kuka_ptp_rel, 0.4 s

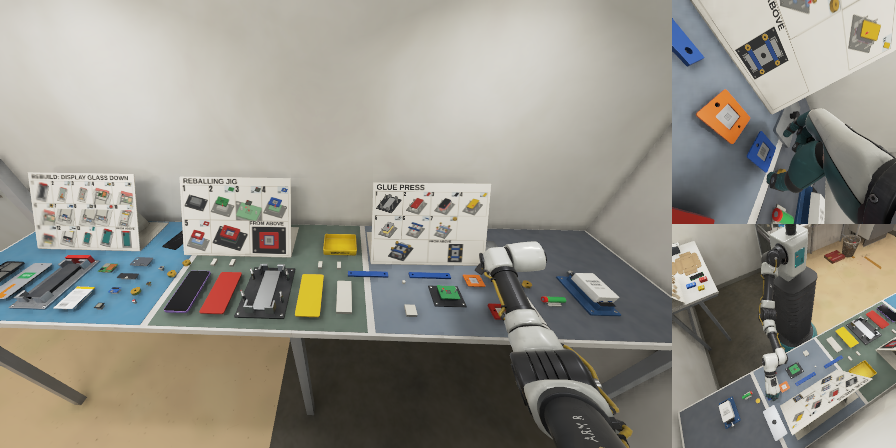R joints 34 38 54 11 -50 -12, 526 -666 53, -9 -46 -88, 98 -21 1, 41, tips 14 8 124, 15 85 125, 6 44 75, -10 41 66, -22 39 60. Torso joints 363. Base. Camera 92 -21 657, 79 -14 -60, -17 -99 0

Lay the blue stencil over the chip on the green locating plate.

PTP_REL {A1 1.08, A2 -1.69, A3 -6.00, A4 -1.45, A5 5.17, A6 -0.38}
